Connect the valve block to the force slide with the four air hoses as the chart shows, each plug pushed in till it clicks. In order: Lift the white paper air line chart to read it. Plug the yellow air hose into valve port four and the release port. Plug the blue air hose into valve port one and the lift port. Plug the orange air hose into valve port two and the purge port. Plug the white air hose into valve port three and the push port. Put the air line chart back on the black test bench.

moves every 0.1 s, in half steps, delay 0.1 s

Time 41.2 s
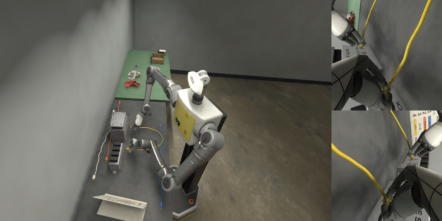C541 R452794522436576513500517402003t518538622i518566623m507549566r489547559e492682591 L454795458437575483507483402002t518460622i519433623m507451567r489453560e537754373

Rt502516493r500500501 Lt501486494i501514494m500501501
R504498498 L502498500t501485494r500501501
R506498498 L504498500t501485493
Lt501485493
Lt501485493
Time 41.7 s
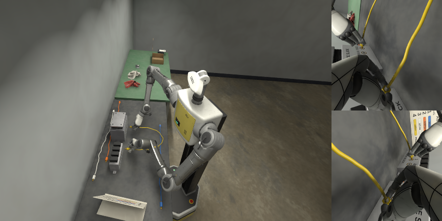C541 R452795522436576513500517401003t518538622i518566623m507548566r489547559e492683592 L454795459437575483507483402003t518461622i518433623m507451567r489453559e537755373

Lt501485494
Lt501485494
R502500498500500502500 L502498500t501485494
R502502498502500506500 L502500502t501485493
R500506498501498510500 L500504504t501485493
R498510498499498512500 L498510504498500498500t501485493
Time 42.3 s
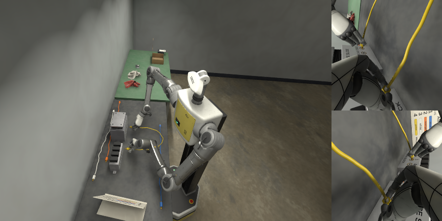C541 R452795522433573513500518402003t518538622i518566623m507548566r489547559e493685592 L454796459437575483507483402003t518461622i518433623m507451567r489453560e536755374

R494512498499498512500 L492512503t501485494
R488512497501500508500 L486510501t501485494
R486508497502500504500 L486508499t501485494
R486504497 L488504497t501485494
R490500497 L490500499t501485493
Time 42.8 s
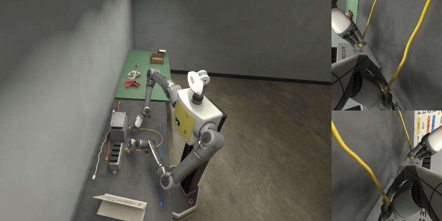C541 R448798522428569512500518402003t518538622i518566623m507548566r489547559e493689591 L450798460438576482507482402003t518461622i518433623m507451567r489453560e534754375

R494498498 L492498499t501485493
R494498500 L494498500t501485493
R494498500 L494498500t501485494
R494496498 L494498498t501485494
R494496498 L494498498t501485494
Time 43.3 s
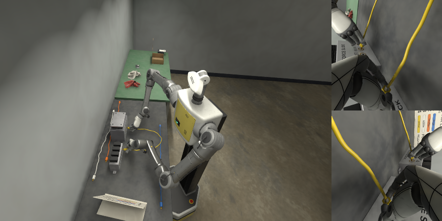C541 R446799522428569513500518402003t518538622i518566623m507548566r489547559e492690591 L448799460437576482507482402003t518461622i518433623m507451567r489453560e533753376

Lt501485494
R498498498t503517492i503485493m500500501r500499501 Lt501482492i503518492m500500501
Rt503521490i504482491 L498498500t502478489i504521489
R498498498t503524488i504479489 Lt503475488i505524487
Rt504527486i504476486 Lt503472485i505526484
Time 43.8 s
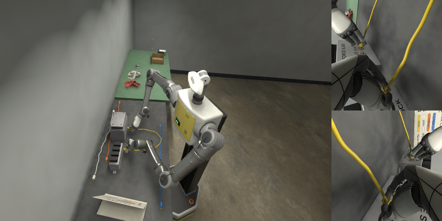C541 R445798522428569513500518402003t518538622i522565623m507548567r489546560e492690591 L447799459437576482507482402002t518461621i520433623m507451568r489453560e532753376

Rt504530484i502473483 Lt503469483i504529481
Rt505533481i505471481 Lt504468482i506530481
R496498500t505533481 L496496500t504468482
R490498499t505533481i506472482 L492496499t504468482
R486498499t505533481 L486496499t504468482
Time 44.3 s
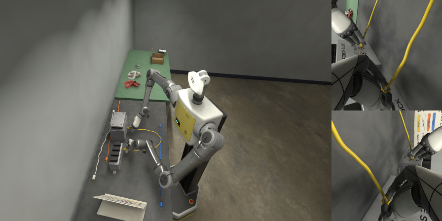C541 R445798522429569513500518402003t518538622i519565623m507549567r489546560e492690591 L447799459438576482507482402002t518461621i519434623m507451568r489453560e532752376

R480498499t505533481 L480498499t504468482
R480498497t505533481 L480498499t504468482
R476498498t505533481 L478496499t504468482
R474500498t505533481e490500495 L474496498t504468483i507530480
R472498498t505533481e490498495 L474498498t504469483
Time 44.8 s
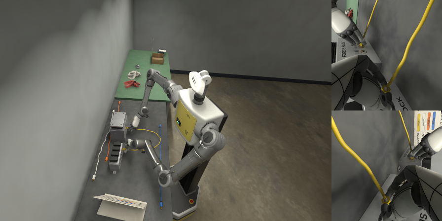C541 R443798522429569512500518402003t518538622i519565623m507549567r489546560e491690590 L444799459438576482507482402002t518461621i519434622m507451568r489453560e529751378

R472498498t504532483i506470480e492500496 L478496499t504468484
Rt504532482i506470479e496502498 Lt504468484
Rt504532483 Lt504468484
Rt504532483 Lt504468483
Rt504532483 Lt504468483
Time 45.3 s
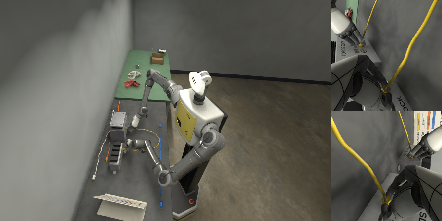C541 R442798522429569512500518402003t518538621i519565623m507549567r489546560e490690590 L444799459438576482507482402002t518461621i519434622m507451568r489453560e529751378

R488500497t504532483 L486494497t504468484
R500500498t504532483 L496494498t504468484i506529482
R506500498t504532483 L502494498t504468484
R510500499t504532483 L506496498t504468483i506529481
R510500499t504532483 L506496498t504468483
Rt504533482 Lt504468484
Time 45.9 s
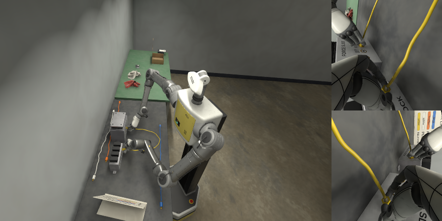C541 R442798522428569513500518402003t518538622i519565623m507549567r489546560e491689590 L444799459438576482507482402002t518461621i519434622m507451568r489453560e530752377

Rt504533482 Lt503471485i505527483
Rt504533482 Lt503474488i505525486m500500499
Rt504530484i506473482 Lt502480491i503520490m500500498r500499499
Rt501514494i502486493 Lt501491497i502509496m500500499
R506500500t500499500i501500500 L502496498t500499500i499500500m500500501r500501500
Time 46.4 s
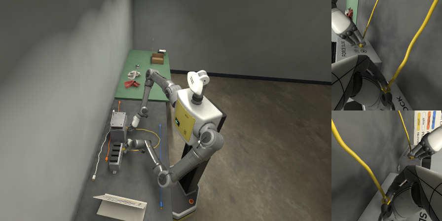C541 R442798522428568513500518402003t518538622i519565623m507549567r489546560e491689590 L444799459437576482507482402002t518461621i520434623m507451567r489453559e530752377

Ri500501500 L502498500t500501500i497500500r500501501
R504498500t500499500 Li499500500
R504494498i500500499 L502490500t500501499i500500499
R506486498t500498500i500501500 L506482498t500501500i500499499
R510474499t499496500i500504500 L512470499t499503500i499498499
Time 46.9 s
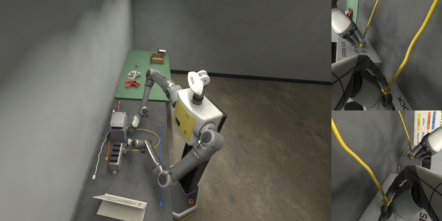C541 R443798522428569513500518402006t517536622i519567623m507549567r489546560e491689590 L444798459437576482507482402006t517463621i519431623m507451568r489454560e530752377

R514464499t500499500i500501500 L518458497t500501500i499500499
R522458499t500497500i500503500m500500501r500499501 L529452492500494502500t499506500i499496500m500501503r500501503
R530454500500502502500t499493500i499505500m500499506r500498505 L537454482500486502500t499509501i499493501m500501506r500501506
R536460500498514502500t499492500i499507500m500498508r500497507 L546466465502474504500t499509501m500500506r500501506
R538472500496526504500t499494500i499504500m500498508r500498507 L553478447502462506500i499497501m500500507r500501506
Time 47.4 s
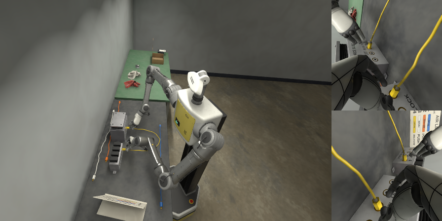C541 R448788522428568514498518402015t516530622i518573623m507548571r489545563e493679592 L451787457438575478514483402016t516471622i518425623m507452572r489455564e535754373

R544484505498534504500m500500506r500499506 L559488430500458506500m500501506r500501505
R550490507498538504500m500501505 L563492422500458506500t500501500m500501505r500501504
R556492510498540506500t500499500e516538505 L563494418500460506500t500501500r500501503
R559492514498540506500e522542505 L564496416500464506500
R563494514498538504500 L564498416498466506500
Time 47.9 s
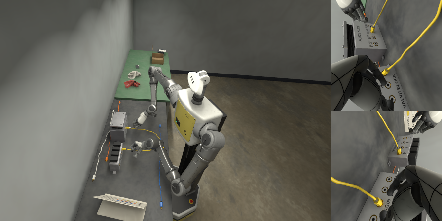C541 R460784525435568534466514407020t516525622i517576623m507547580r489543571e497686594 L467784436446573458548486413020t516475622i517424624m507453580r489456571e559763369

R569496514498538504500 L565498416498466506500
R573496515498540506500 L565498416498468506500
R575498515500540506500 L563500416498468504500e582502477
R575500515500538504500 L564504416500468504500e582498477
R575504517498538504500 L564504414500468506500e585496479
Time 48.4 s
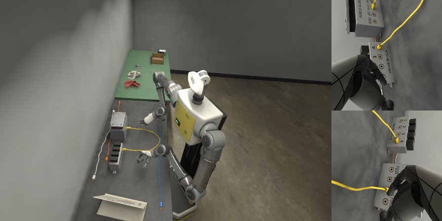C541 R477783530447567552438510423021t515525622i517576623m507547580r489543571e507698595 L483783416456571445570489429021t515475622i517424624m507453580r489457571e578765364

R575506517498540504500 L564506414498468504500e585492481
R575506517498540506500 L564508414498468504500e585488483
R573510517498540506500 L564510414498468506500e585484485
R569514514498540504500e591554488 L564512416500468506500e583482487
R565518512498538504500e611548483 L564516416500466504500e579478491
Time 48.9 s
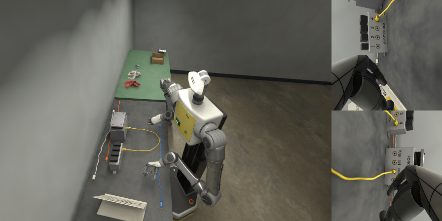C541 R497785536466568565414505449021t515525622i517576623m507547580r489543571e525713594 L500785392470570435587493452021t515475622i517424624m507453580r489457571e601762359

R561522514500538504500e624542478 L563520416500464504500e574478497
R555526514498538504500e624536472 L562526416500462506500e570478504
R549530513498538504500e619532463 L557532417500458506500e561484512
R539530511498534504500e603528458 L551536429498460506500e547490517
R530532506498528504500e585524459 L540538444498466504500
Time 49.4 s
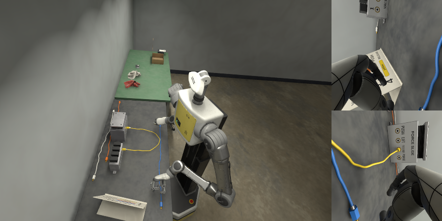C541 R515793540491569572401502486021t515525622i517576623m507547580r489543571e561725586 L518792368492570429599498488021t515475622i517424624m507453580r489457571e623756358

R520530505500518502500e554516469 L527536460498476502500
R514524505500508500500 L518530473500488502500
R508514503 L509518487
hold
hold
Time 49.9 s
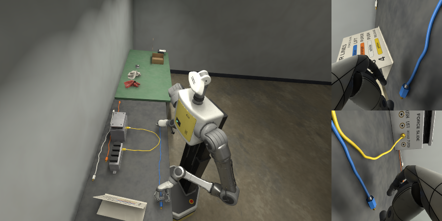C541 R520799542499569572400500498021t515525622i517576623m507547580r489543571e569727582 L524799360501570428600501502021t515475622i517424624m507453580r489457571e626754360

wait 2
R498500500
hold
R498500500 L498500500
hold
L500500500
